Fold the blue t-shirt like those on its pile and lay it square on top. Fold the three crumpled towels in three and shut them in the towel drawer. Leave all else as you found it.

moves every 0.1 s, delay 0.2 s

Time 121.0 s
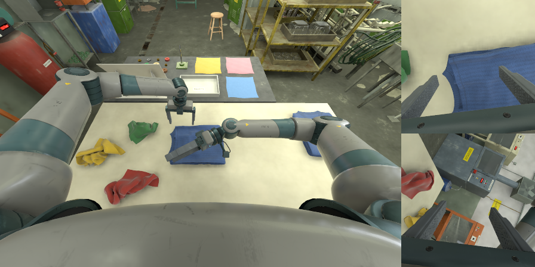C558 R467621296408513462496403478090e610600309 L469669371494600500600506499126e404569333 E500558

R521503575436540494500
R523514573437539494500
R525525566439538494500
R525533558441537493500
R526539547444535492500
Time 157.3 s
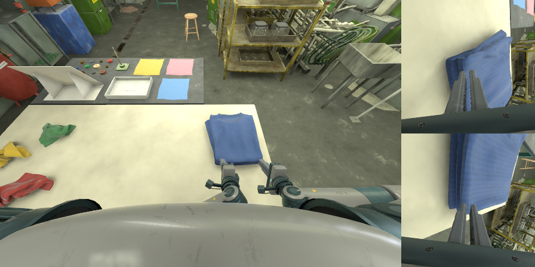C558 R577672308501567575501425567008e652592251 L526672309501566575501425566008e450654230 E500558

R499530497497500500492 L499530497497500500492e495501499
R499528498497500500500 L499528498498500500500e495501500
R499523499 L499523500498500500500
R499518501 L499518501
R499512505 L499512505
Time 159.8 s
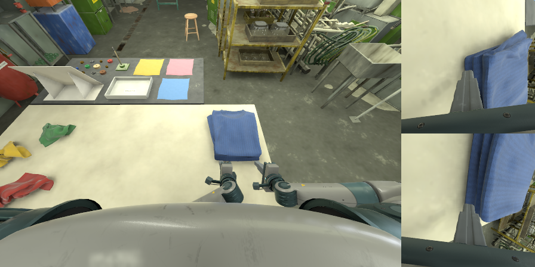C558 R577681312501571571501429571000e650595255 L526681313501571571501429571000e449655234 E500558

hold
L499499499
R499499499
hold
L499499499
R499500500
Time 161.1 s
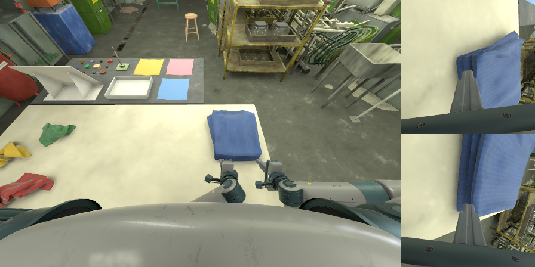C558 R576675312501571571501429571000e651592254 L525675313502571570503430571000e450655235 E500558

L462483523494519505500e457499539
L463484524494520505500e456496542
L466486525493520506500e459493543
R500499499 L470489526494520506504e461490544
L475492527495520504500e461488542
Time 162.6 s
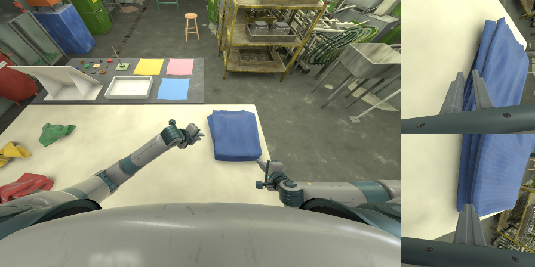C558 R577675311501571571501429571000e652592254 L499668348547577544563436544018e398640274 E500558

L492505534502521494505
L493505536501520493500
L494507536500520492503
L495508538500520491500
L496510539500520490503
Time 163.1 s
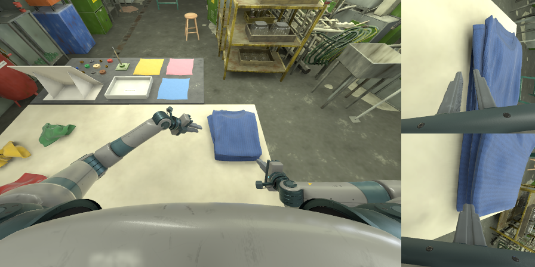C558 R577675311501571571501429571000e652592253 L496671362565571528568430522026e388628287 E500558

L497510539499519490500
L498511538499518490500
L500509532499515492500
L500507525500512494500
L500504515500508496500
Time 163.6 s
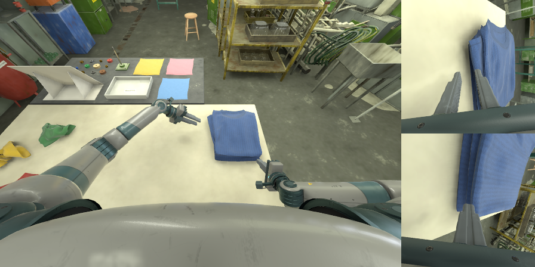C558 R577675311501571571501429571000e652592253 L494676379579561506561421505029e396621301 E500558

hold
hold
hold
L498500499
hold
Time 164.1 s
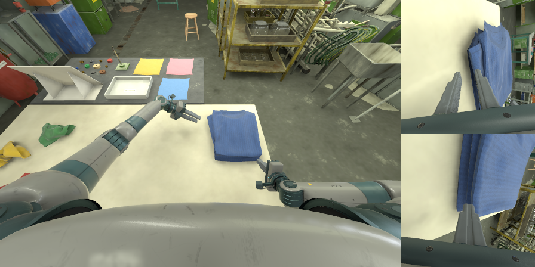C558 R577675311501571571501429571000e652592253 L495677384582557498557418500029e408619309 E500558

L500497500501499499505
L503491500501496496500
L507485501501494492506
L513479502502490488500
L518477503503488485507
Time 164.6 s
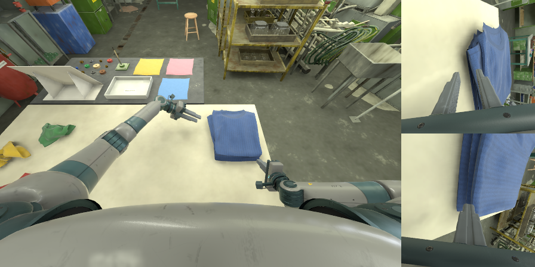C558 R577675311501571571501429571000e652592253 L495676385583555501555417501040e407620308 E500558

L521480503503487483500
L522483505503487482507
L524487506503487482500
L525491506503487484500
L526496505502489487500
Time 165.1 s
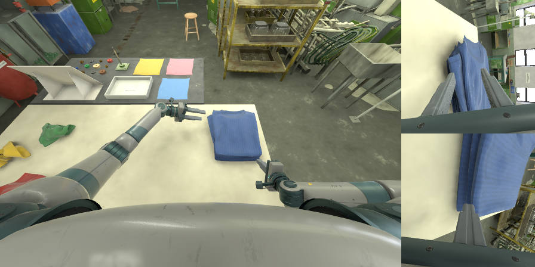C558 R577675311501571571501429571000e652592253 L504668387592536517535407505054e407628299 E500558

L525501504502492491500
L522505503
L517509501500498498503
L511510501
L507512500500500500500
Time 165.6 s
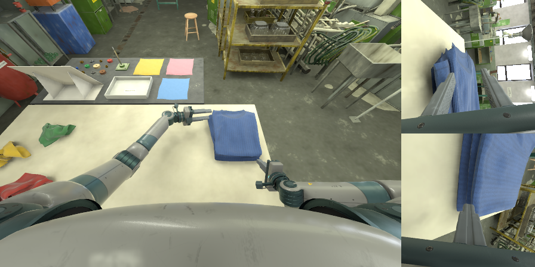C558 R577675311501571571501429571000e652592253 L514668389593521529520402506054e417636293 E500558

L504512499
L505510499
L509507498
L513504499
L516503498e512497506
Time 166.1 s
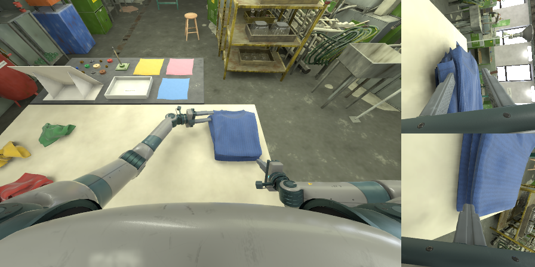C558 R577675311501571571501429571000e652592253 L517673389593521529520402506057e423636293 E500558

L518502498
L519502498
L517502498
L512502498
hold
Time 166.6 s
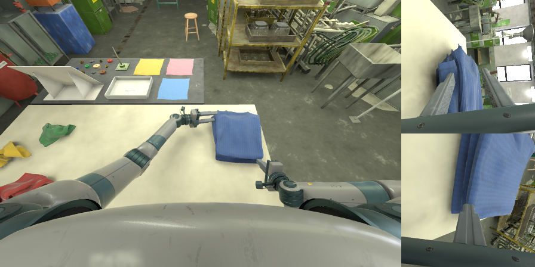C558 R577675311501571571501429571000e652592253 L524674389593521529520402506056e428636295 E500558

hold
hold
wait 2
R509497502501497500500 L500499498
R520496505501495500500 L500498498
R533494510502492500500 L500497498
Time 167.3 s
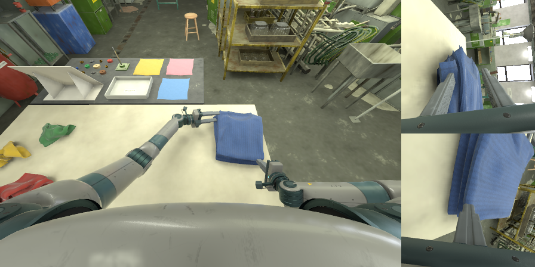C558 R577675311501571571501429571000e652592253 L526674389593521529520402506056e430636295 E500558

R539493514502489500500 L500497499
R542494518502488500500
R540494520503487500500
R537496521502487501500 L499498499
R532497523503486501500
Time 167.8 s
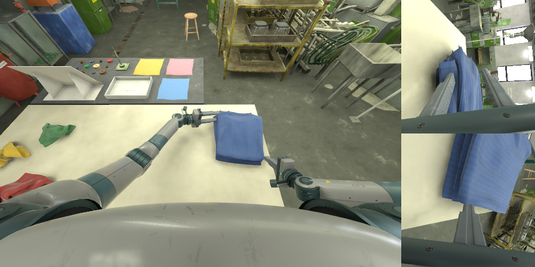C558 R590674316493569572493428569000e659576247 L526674389593521529520402506057e429636295 E500558

R528498527503485501500
R523500530504485501500
R519502532503485501500
R515504534503486501500
R512505532503488501500
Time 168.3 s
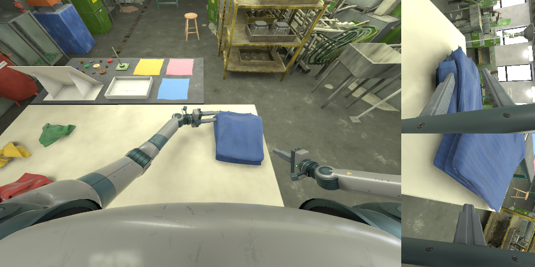C558 R603673327477565572481424562000e662565242 L526673389593521529520402506057e429636295 E500558

R508505525502490501500
R505505519501493501500
R504503516501494500500
R503503516502495500500
R503503516502495500500
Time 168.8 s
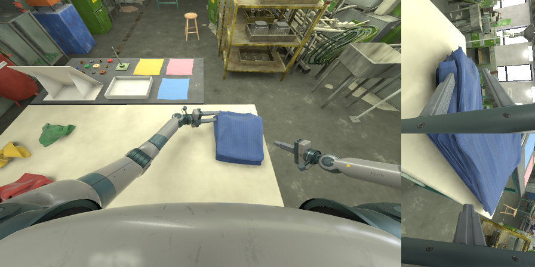C558 R608675339463562569472422555000e661569244 L526674389593521529520402506057e429636295 E500558

R501504517502494501500
R499504521502493501500
R497506524502491501500
R496508527502490501500
R493511531501490500500
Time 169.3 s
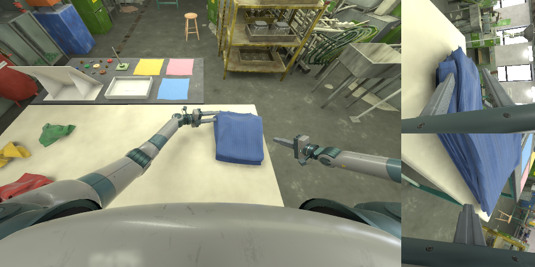C558 R610677347457560568468420551000e659572251 L526674389593521529520402506057e429636295 E500558

R490515535501491500500
R488518538501491500500
R486520538501492500500
R487517532500494500500
R487514525500496500500
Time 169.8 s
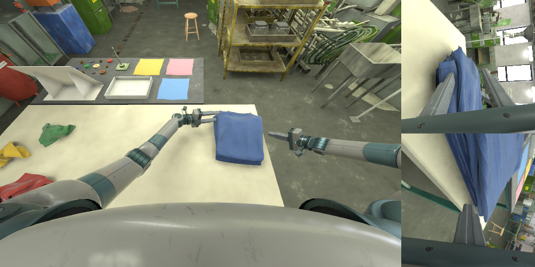C558 R607683361447558562463418544000e653576269 L526673389593521529520402506057e429636295 E500558

R485509519
R481507516
R480504515
R481502514
R484499513
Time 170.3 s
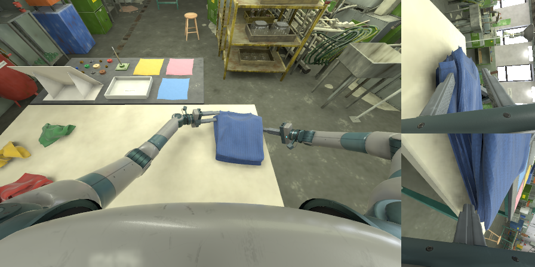C558 R601689372443557559460418541000e645582282 L526673389593521529520402506057e428636295 E500558

R486498512
R486498511
R486498510e490501515
R489498506
hold
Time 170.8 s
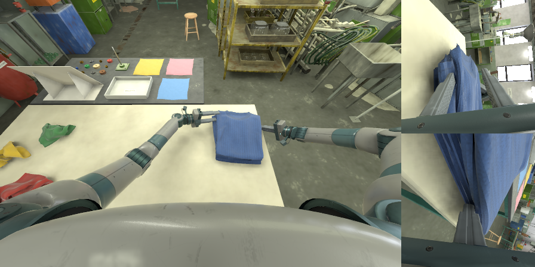C558 R595690378443558559460418541000e642583287 L526673389593521529520402506057e428636295 E500558

hold
hold
hold
hold
hold
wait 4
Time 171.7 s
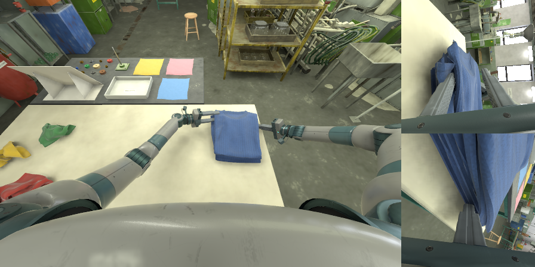C558 R594690380444558559460418542000e640583289 L526673389593521529520402506057e428636295 E500558

hold
hold
hold
hold
hold
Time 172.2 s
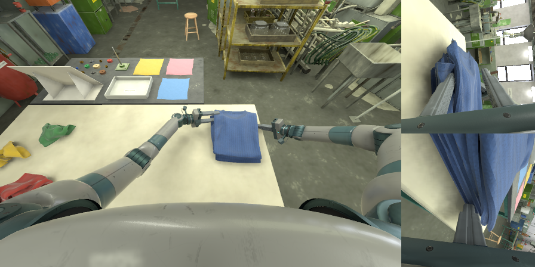C558 R594690380444558559460418542000e640583289 L526673389593521529520402506057e428636295 E500558

hold
hold
hold
hold
hold
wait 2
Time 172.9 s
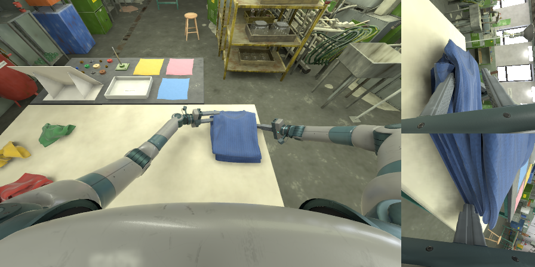C558 R593690380444558559460418542000e640583289 L526673389593521529520402506057e428636295 E500558

hold
hold
hold
hold
hold
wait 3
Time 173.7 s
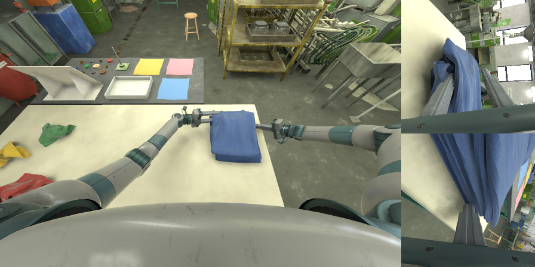C558 R593690380444558559460418542000e640583289 L526673389593521529520402506057e428636295 E500558

hold
hold
hold
hold
hold
hold
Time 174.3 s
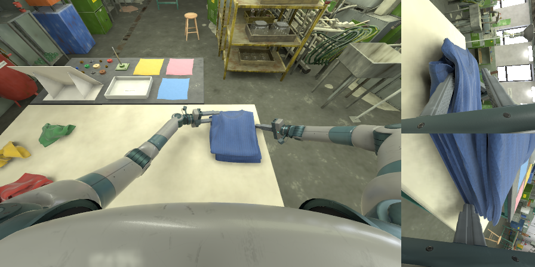C558 R593690380444558559460418542000e640583289 L526673389593521529520402506057e428636295 E500558

hold
hold
hold
hold
hold
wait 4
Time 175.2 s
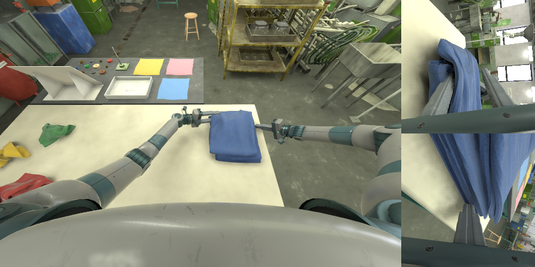C558 R593690380444558559460418542000e640583289 L526673389593521529520402506057e428636295 E500558

hold
hold
hold
hold
hold
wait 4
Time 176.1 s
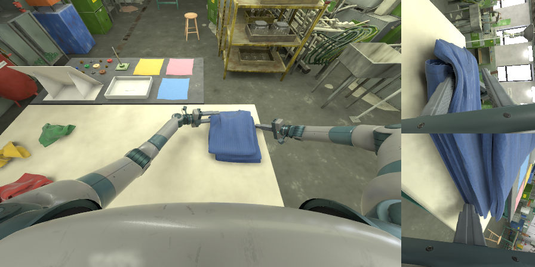C558 R593690380444558559460418542000e640583289 L526673389593521529520402506057e428636295 E500558

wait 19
R501498496
R505497492
R511496487
R515495484
R512496487
hold
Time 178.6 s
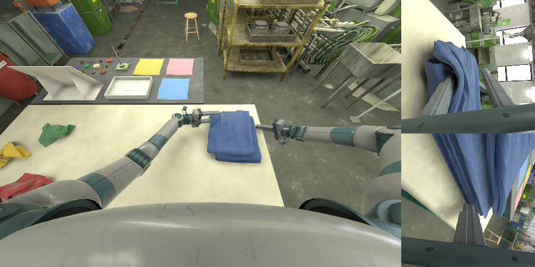C558 R595689378443558559460418541000e642582287 L526673389593521529520402506057e429636294 E500558

hold
R499498499
hold
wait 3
R500498499
hold
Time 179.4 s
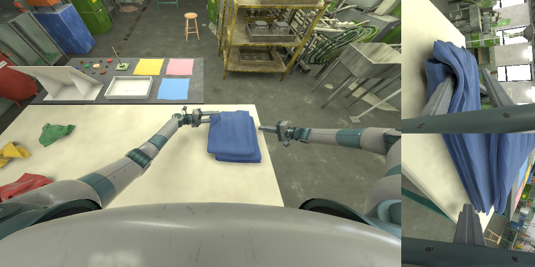C558 R598688375443557559460418541000e644581285 L526673389593521529520402506057e429636295 E500558

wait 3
L499497499
L499494499
L498491499
L495490499
L488491497
L481493495
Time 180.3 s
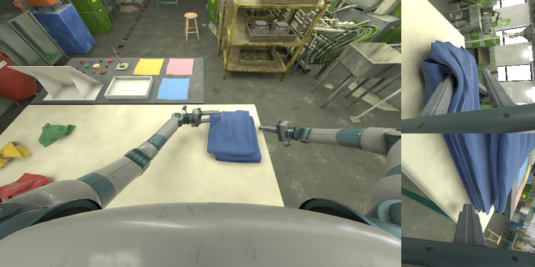C558 R598688375443557559460418541000e644581285 L526672389593521529520402507057e428636294 E500558

L473496493
L469498491
L465499490
L464499489
L463498489e473500489
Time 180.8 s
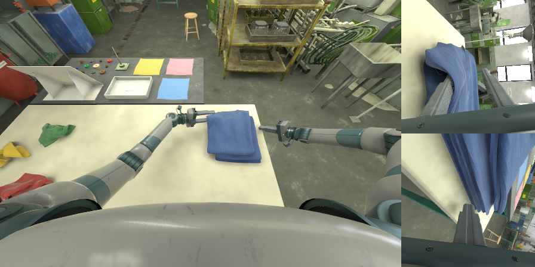C558 R598688375443557559460418541000e644581285 L517670387593521529520402506057e420637292 E500558

L463495488500500500500e470498489
L467491489499500504500
L473489490497500508500
L483491493
hold
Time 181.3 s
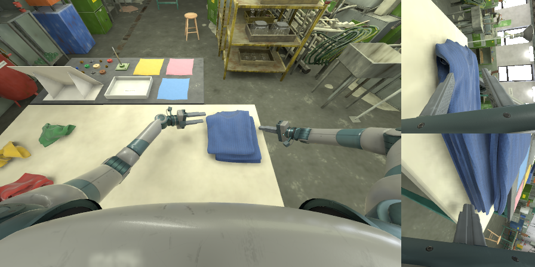C558 R598688375443557559460418541000e644581285 L503669383593524529523403507057e408637286 E500558

hold
hold
hold
hold
R500489497500500500510
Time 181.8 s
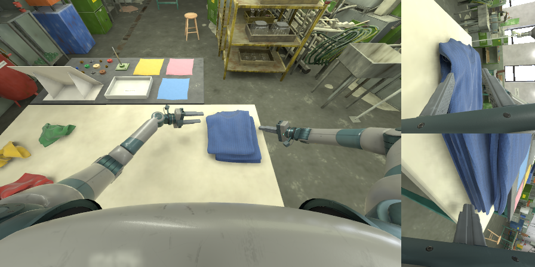C558 R598689375443557559460418541000e644581285 L500667382591529529527404509057e401634286 E500558

R501478495500500500521 L499498499500500501500
R504464493
R505454491500499500513 L499498499
R506448490
R506448490500499500506
R505456492
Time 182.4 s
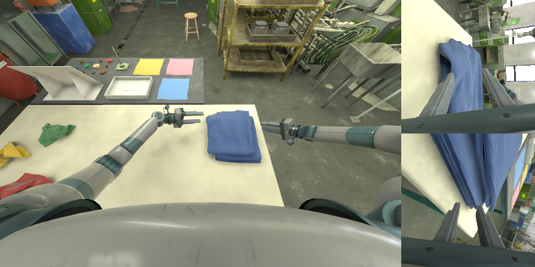C558 R600679374443557559460418541034e648573282 L500667382591530529528404509057e400634287 E500558

R503466494500500500500
R501479496
hold
hold
hold
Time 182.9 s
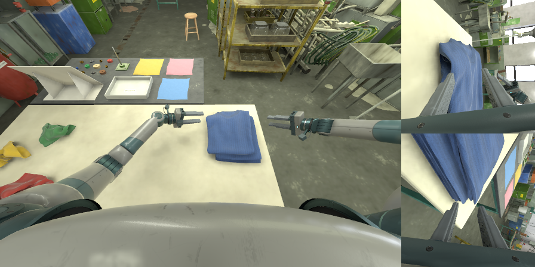C558 R602662371443558559460418541040e654560275 L500667382591530529528405509057e400634287 E500558

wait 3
R498497500501500500500
R498497500502500500500
R497496500502500501500
R497495500503500501500
R496493501503500501500
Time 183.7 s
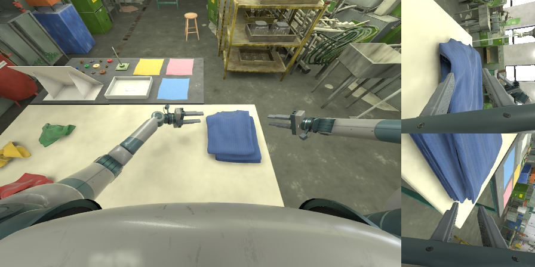C558 R602661371443557559460418541040e654559275 L500667382591530529528405509057e400634287 E500558

R495492502504500501500
R495491502505500501500e499502502
R495491503506500501500e499501502
R495490503506501501500e500501500
R495489504506501500500e500503500
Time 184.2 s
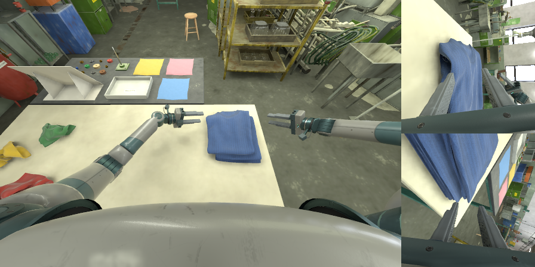C558 R601659372442553562461415536040e655561273 L500667382591530529528405509057e400634287 E500558

R495487504507501500500e500504499
R496487505508501500500e500503499
R497487505508502500500e500503499
R498486506508503500500e500504499
R499485507509503499500e501504496
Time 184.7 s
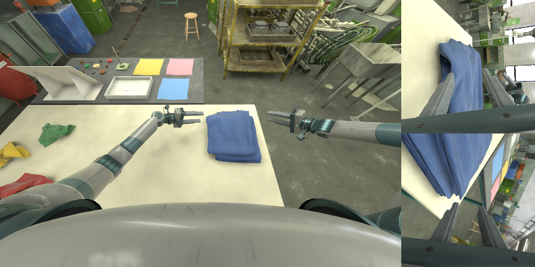C558 R599655374442547567462412529040e655561272 L500667382591530529528405509057e400634287 E500558

R501486506509504498500e501505496
R502486506509504498500e501503497
R504486506509505497500e501502497
R505487507509506497500e501503496
R507488507508506496500e501503496
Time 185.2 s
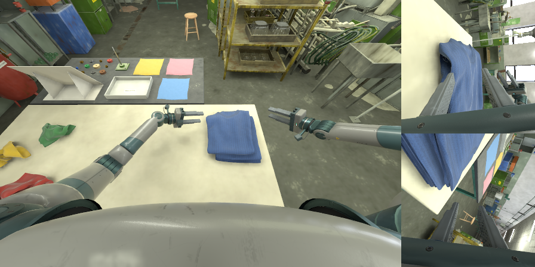C558 R599649377447539575462410519040e656562270 L500667382591530529528405509057e400634287 E500558

R508489506507507495500e501503496
R511490505507507494500
R512492504506508493500
R514493503506508492500
R515496501504508491500
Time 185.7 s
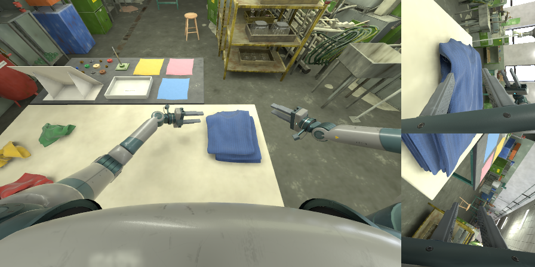C558 R603645380456533583457410513040e657563267 L500667382591530529528405509057e400634287 E500558

R516497500503508491500
R516500498502508490500e501504495
R516502497500508489500e501504495
R516505495499508489500e502504492
R516507493497507488500e502502493
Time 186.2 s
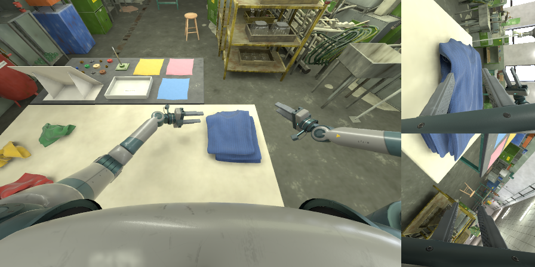C558 R610644381470533590448416513040e657564264 L500667382591530529528405509057e400634287 E500558

R516509490496506488500e502501493
R514511488494505488500e501502495
R513512487493504488500e501502495
R511513486492504488500e501501496
R510514487491503488500e500501499
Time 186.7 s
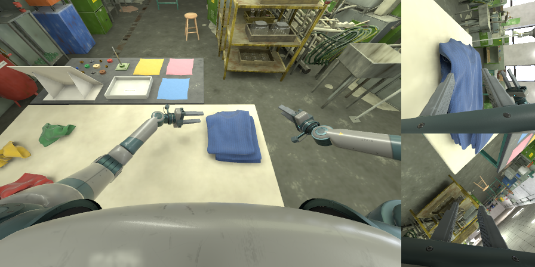C558 R617647378485540590436426523040e658564261 L500667382591530529528405509057e400634287 E500558

R508515488490502488500e499502502
R506515491489501488500e498503505
R504515494489501488500e497505508
R502515496488501489500e496504512
R499515499487500489500e494505517
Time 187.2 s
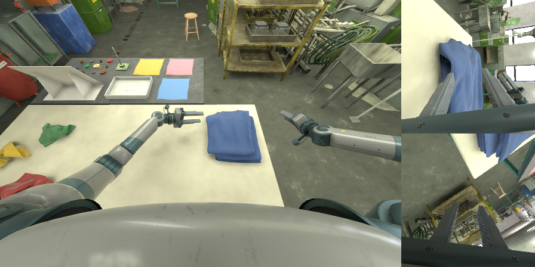C558 R621654374497554584426442534040e659565260 L500667382591530529528405509057e400634287 E500558

R496514501486499489500e492505522
R493514503486499490500e491506524
R491513503485498490500e490505526
R488513503484497491500e488506528
R484511502483495492500e487505529
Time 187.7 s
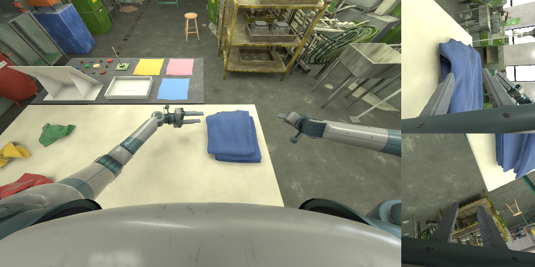C558 R621660374506568573418462543040e656567266 L500667382591530529528405509057e400634287 E500558

R480511499483494494500e486504530
R477509497483493495500e486503529
R475507495482492496500e485501530
R472505493482491497500e485501528
R470503492483490498500e485501527
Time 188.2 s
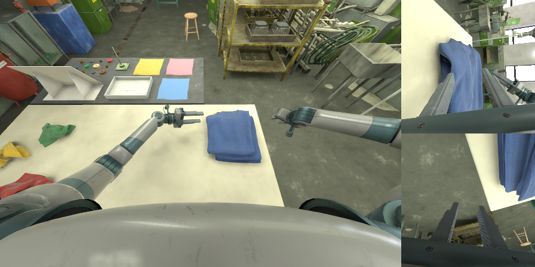C558 R615666375510583555412481544040e652568277 L500667382591530529528405509057e400634287 E500558

R469501490483489499500e485500526
R468499489484488500500e486498524
R468497488485488501500e486500522
R468496487486488502500e487499520
R469494487487488502500
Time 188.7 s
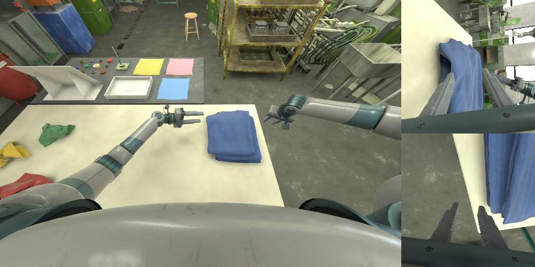C558 R603668371506594534406494534040e646568287 L500667382591530529528405509057e400634287 E500558

R470494487487488503500
R472493488488488503500
R474492488490489504500
R476492489491490504500
R478492489492491504500
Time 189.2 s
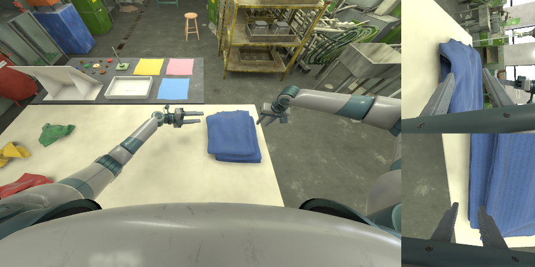C558 R590666367498599516402495517040e642567295 L500667382591530529528405509057e400634287 E500558

R480492491493492503500
R484492492494493502500
R486493494496495502500
R489494494497496502500
R492496495498497502500
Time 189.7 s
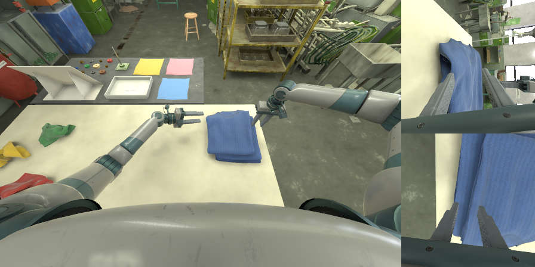C558 R581663363492600504400492505040e639567299 L500667382591530529528405509057e400634287 E500558

hold
hold
R499499499
hold
hold
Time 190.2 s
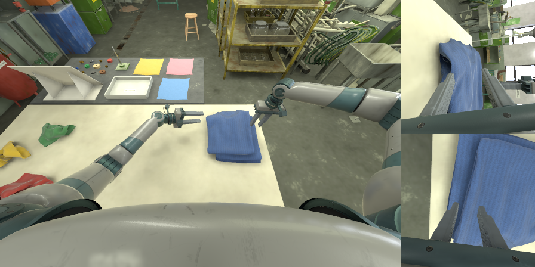C558 R579662362489599500401489501040e638567300 L500667382591530529528405509057e400634287 E500558

R499508499500500500503
R499517499500500500505
R499524498
R499525499500500499503
R499526499e491510507
R498525499e491512506
